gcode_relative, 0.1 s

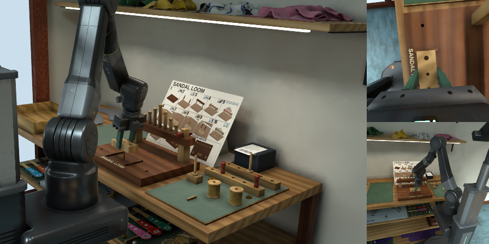R 422 253 92, 0 26 -97, 100 0 0, 44. Base. Camera -524 -1056 626, 66 70 -26, 73 -68 5

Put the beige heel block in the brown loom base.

G91 G1 X0.0 Y0.9 Z-2.4 A0.0 B0.0 C0.0 S33.5
